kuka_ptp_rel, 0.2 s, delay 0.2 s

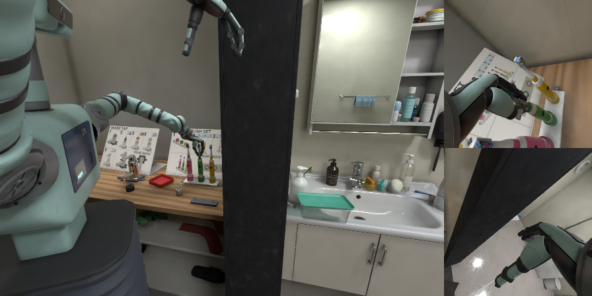R joints 138 69 -81 101 -111 115 -155, 379 -140 1459, 0 0 -100, 100 0 0, 81, tips 13 -10 103, 18 89 104, 3 90 105. L joints 39 99 -60 103 71 -40 70, 449 504 1029, 5 -5 -100, -94 -34 -3, 5, tips 13 -30 104, 20 -46 106, 5 -48 105. Torso joints 356. Base. Camera 269 -578 1406, 26 92 -30, 96 -28 -3

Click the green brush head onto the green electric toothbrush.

R: PTP_REL {A1 -0.06, A2 -0.20, A3 -0.04, A4 -0.16, A5 -0.03, A6 -0.05, A7 0.02}
L: PTP_REL {A1 0.07, A2 -0.15, A3 -0.03, A4 -0.36, A5 0.33, A6 0.05, A7 -0.45}
L: GRIP(0.0)
